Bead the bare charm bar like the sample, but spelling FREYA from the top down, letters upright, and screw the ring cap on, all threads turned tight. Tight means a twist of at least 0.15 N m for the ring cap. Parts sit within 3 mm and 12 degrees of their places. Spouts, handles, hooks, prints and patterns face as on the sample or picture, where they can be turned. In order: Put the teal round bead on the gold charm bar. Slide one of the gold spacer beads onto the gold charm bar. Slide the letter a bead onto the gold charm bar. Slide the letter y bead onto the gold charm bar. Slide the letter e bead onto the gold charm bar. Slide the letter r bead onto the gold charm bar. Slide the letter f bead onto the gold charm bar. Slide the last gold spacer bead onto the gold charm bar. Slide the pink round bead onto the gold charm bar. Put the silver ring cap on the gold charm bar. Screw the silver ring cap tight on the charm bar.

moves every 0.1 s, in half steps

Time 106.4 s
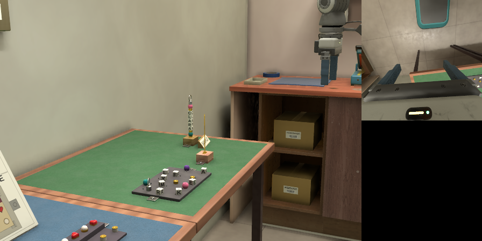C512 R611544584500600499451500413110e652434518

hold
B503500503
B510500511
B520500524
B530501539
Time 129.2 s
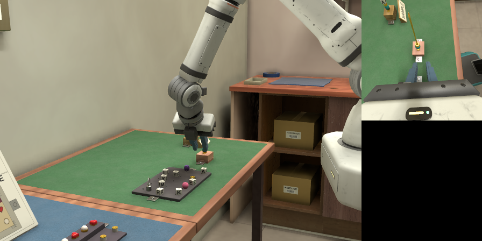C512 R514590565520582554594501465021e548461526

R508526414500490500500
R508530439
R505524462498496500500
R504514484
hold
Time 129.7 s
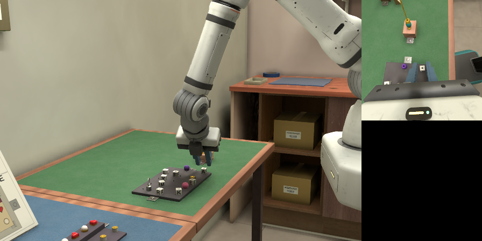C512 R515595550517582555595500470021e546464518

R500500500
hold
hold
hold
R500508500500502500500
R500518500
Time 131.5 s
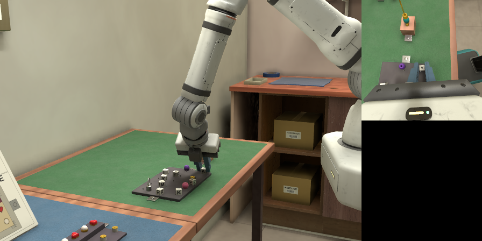C512 R515600551518582555595500469015e543467518

R500500500500500502497
hold
R502498500500500500500
hold
hold
hold
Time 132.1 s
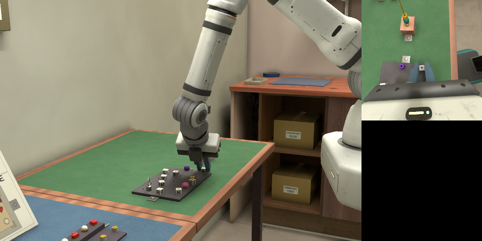C512 R515599551518582555595500469014e543467518

R500486500
R500468500
R502444502500502500500
R501426508500506500500
R502414527500508500500
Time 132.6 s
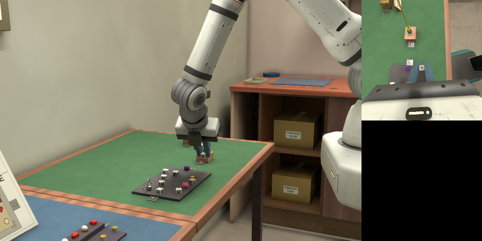C512 R515587552519582554594500466014e550460518

R504412545500508500500
R506418561500506500500
R507424570502506500500
R506428574502508500500
R506432575500508498500
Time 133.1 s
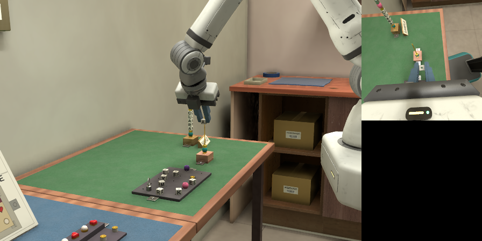C512 R516566569522582553592500460014e563449526

R507454578500506498500
R507476578502504500500
R506494561502504500500
R502502541
R501504520
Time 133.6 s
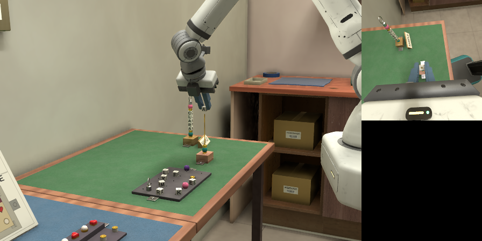C512 R518562584525582552590500457014e567449533

hold
hold
hold
R500508498
R500516498500502500500
R500522498
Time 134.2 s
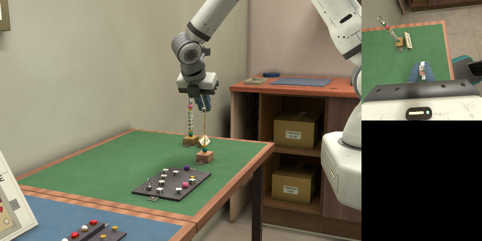C512 R518564584525582552590500457014e565449534

R500524500
R500536500
R500550500
R500564500
R500568500
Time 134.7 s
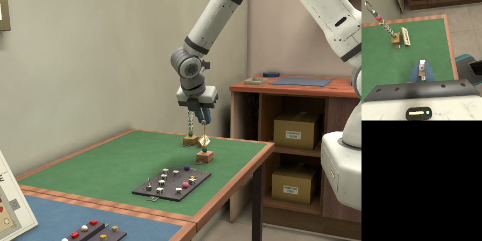C512 R518575584525582552590500456014e559455536

R502566500
R500562500
R500546500
R500528500500500500507
R502512498
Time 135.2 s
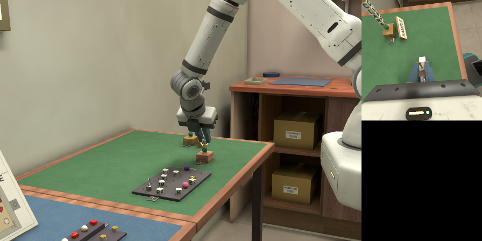C512 R518588584525582552590500456014e550462538

hold
hold
hold
hold
R494498487
R486496472
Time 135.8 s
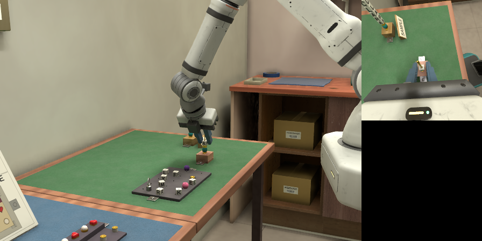C512 R517589583525582552590500456021e550462538

R474496452500496500500
R465496435500494500500
R454498423500492500500
R447502416498490500500
R443504415498490500500
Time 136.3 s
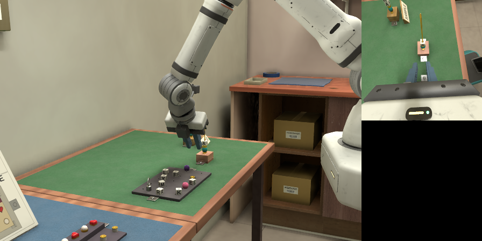C512 R508588566522582553592500462021e546464527

R441506417500490500500
R441506417500490500500
R443508417500490502500
R446518424500490502500
R453528433500490500500
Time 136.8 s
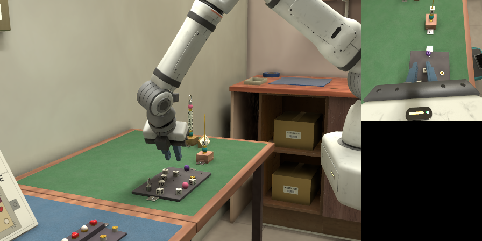C512 R492591545517582555595500470021e540470514

R464528451498492500500
R480524471
R491514489
R497504495500498500500
hold
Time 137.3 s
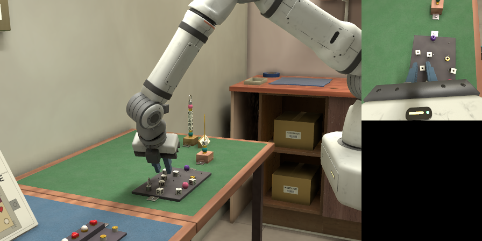C512 R487596537515582555597500474021e536475510

hold
hold
hold
R502508502
R502516502
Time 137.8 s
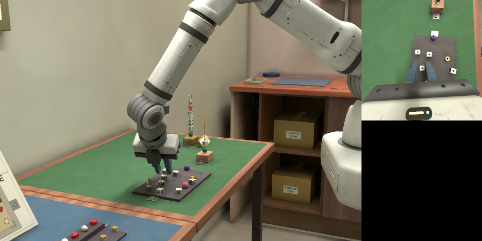C512 R487597537515582555597500474021e536475510

R502520500
R500516500
R500508500
hold
R500500500
R500500500500500500497
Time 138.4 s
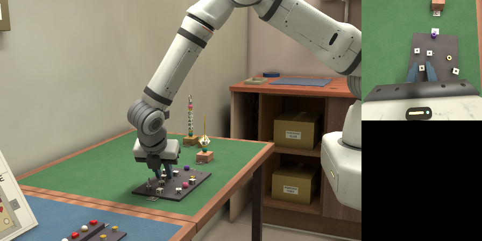C512 R487600537515582555597500474021e535478510

hold
hold
R500500500500500500497
hold
R500500500500500500497
hold
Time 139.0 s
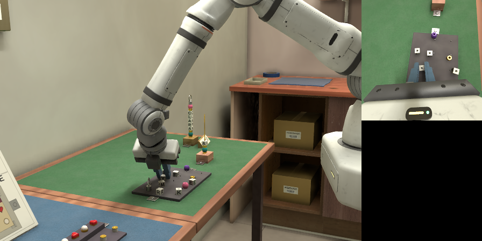C512 R487600537515582555597500474014e535478510

hold
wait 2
R502482500
R502462500500502500500
R505436507500504502500
R512420516500506500500
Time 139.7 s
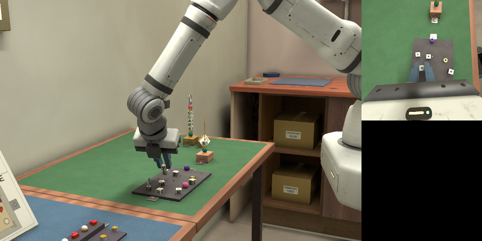C512 R488590538515582555596500473014e538473510

R525418540500508500500
R540428562500510500500
R550438578500508500500
R554442580500508500500
R556446580502508498500
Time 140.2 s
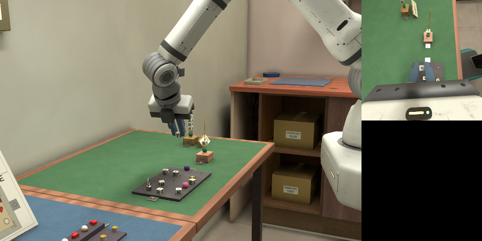C512 R499573556519582553594500465014e551459519

R553448582502508498500
R553448584500508498500
R553450582500508500500
R554466580500508500500
R550484576502508500500
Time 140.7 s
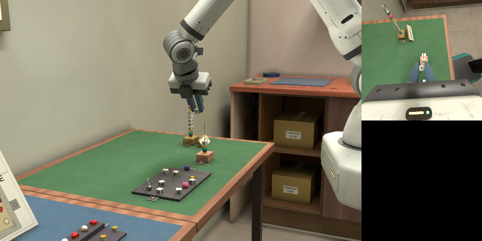C512 R513562577523582552591500459014e564450529

R538498560
R527504540500504498500
R513504520
hold
R500500500
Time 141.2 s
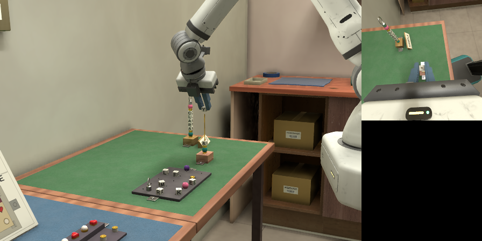C512 R518562585525582551590499456014e566449534

hold
hold
hold
R500508500
R500518500502500502500
R500526500
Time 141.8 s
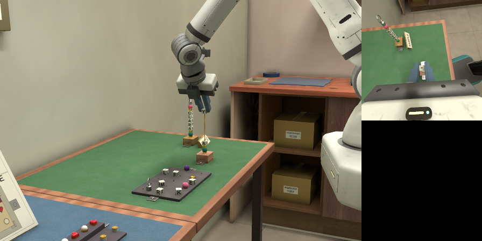C512 R518565585525582552590501457014e565450534

R500530500500500500500
R500546500
R500562500
R502572500
R502570500
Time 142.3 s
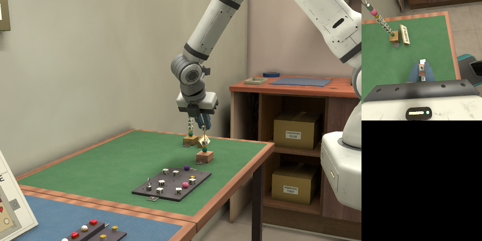C512 R518579585525582552590500456014e557456536

R500554498
R500534498500500500507
R500514500
hold
hold
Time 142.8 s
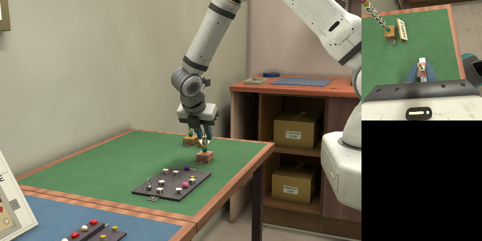C512 R518585585525582552590500457021e552460538

hold
hold
R494498485
R486498470
R477496448500502500500
R471498429500506500500
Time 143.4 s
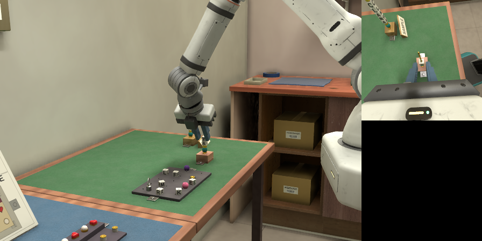C512 R515585579525582552590500456021e551460535

R472502411500510500500
R477508402500510500500
R484514397498510500500
R488516397498512500500
R488516397500512500500
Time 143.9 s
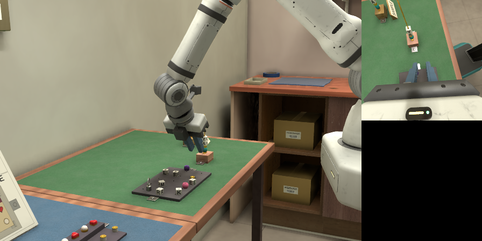C512 R510587553530582549585500448021e546463521

R488516399500512500500
R489524406498510500500
R491532416498510500500
R494532439500508500500
R495524463500506500500
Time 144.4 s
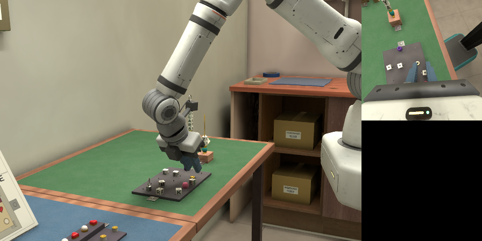C512 R507594531534581547580500441021e540470509

R498512484
hold
hold
R500500500
R500502500
R500512500
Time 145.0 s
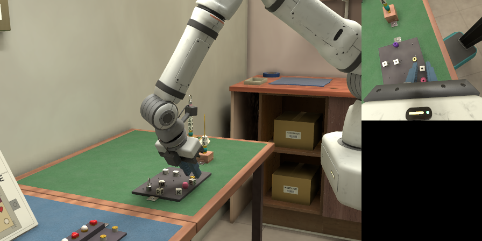C512 R507596528535582546580500439021e539472508

R502520500498500502497
R500516500
R500506502500500500500
R500500500500500500497
hold
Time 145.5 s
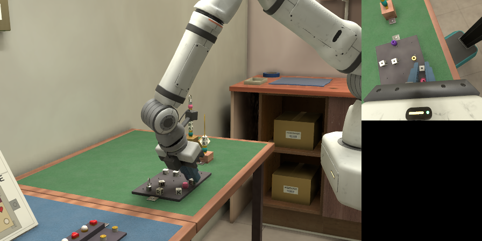C512 R507599529535582545580500439015e538473508

R502498500500500500497
hold
R500500500
hold
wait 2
R500482500
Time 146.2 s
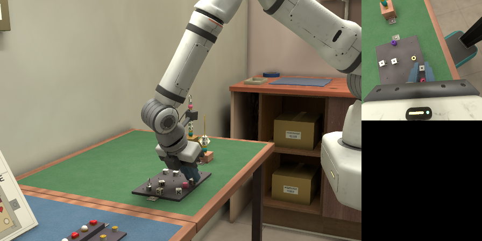C512 R507598529535582545580500439013e538473508

R502462502
R503436508500498500500
R505420521500494500500
R510418548500492500500
R514428575500490500500
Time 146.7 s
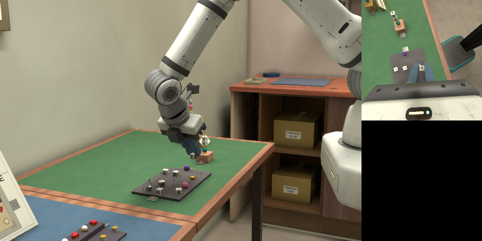C512 R508581535532582547582500443013e547462511

R518438591500490500500
R519444596502490498500
R519446597502492500500
R519448597502492500500
R521448598500492500500
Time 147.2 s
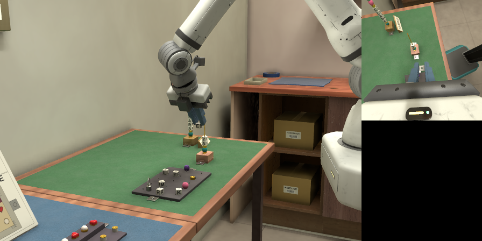C512 R513566561528582549587500450013e559452523

R521452598500490498500
R519466596502490500500
R518482591502492500500
R515496571502494500500
R508504547
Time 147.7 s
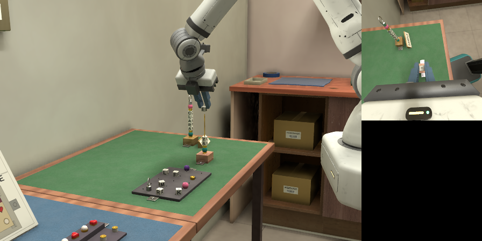C512 R518561583525582551590500456013e567448532

R503506523
R501502508500498500500
hold
hold
R500508498
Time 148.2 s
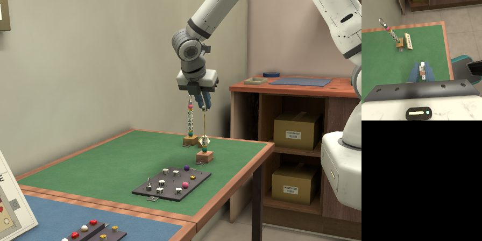C512 R518561585524582552590500457013e567448534

R498516498
R500522498
R500524498
R500538500
R500552500
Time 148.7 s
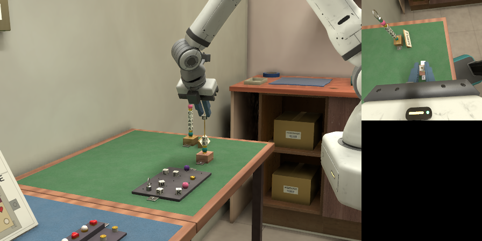C512 R518569585525582552590500457013e563451535

R500562500
R500560500
R500546500
R500530500500500500507
hold
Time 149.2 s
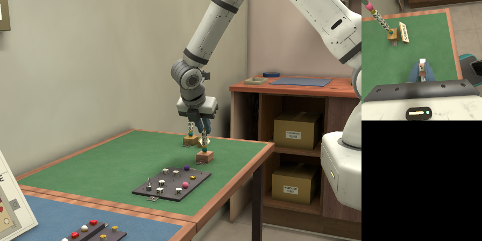C512 R518581585525582552590500457019e555457537

R500504498
hold
hold
hold
R492498485
R483496465
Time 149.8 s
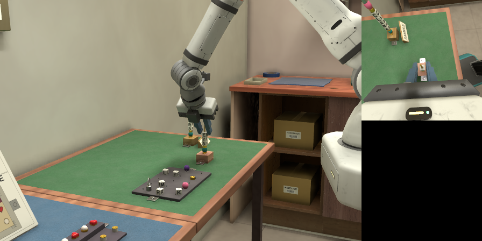C512 R517581583525582552590500457020e555458537

R470496437500502500500
R463500416
R455506403500502500500
R454514397500504500500
R454518395500504500500
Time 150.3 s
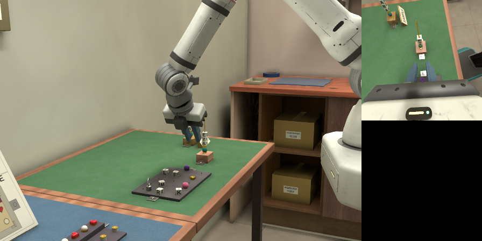C512 R507582562526582551589500455020e549461525

R452520394500504500500
R452520394500504500500
R454520395498504500500
R454520395
R454520395500504500500
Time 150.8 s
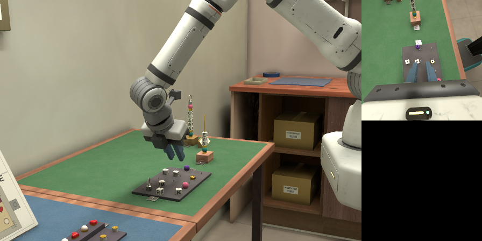C512 R495587534528582551588500452020e540470510

R457526399500504500500
R460534410
R471534433498502502500
R481530459
R492516483500502500500
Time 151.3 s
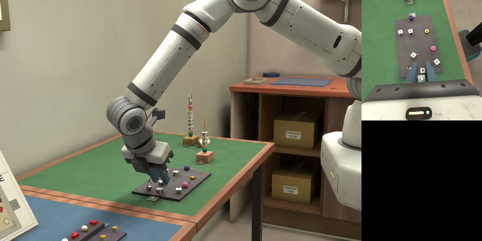C512 R486595513529582550586500450020e534481498

R497506494
hold
hold
hold
hold
R502508502
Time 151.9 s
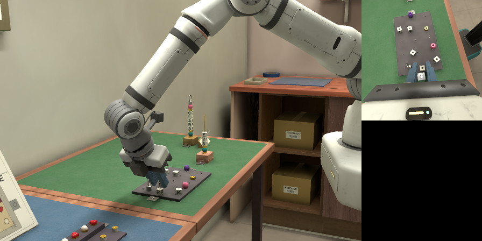C512 R486596513529582550586500449020e533483498

R502516502
R502520500
R500516500
R500508500
hold
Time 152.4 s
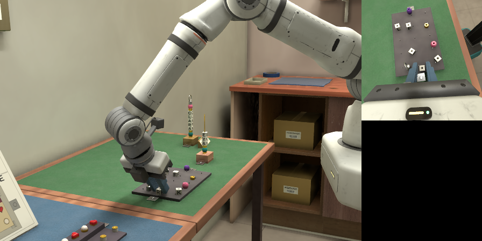C512 R486600513529582550586500449020e532485498

hold
R500500500500500500497
hold
hold
R502498500500500500497
hold
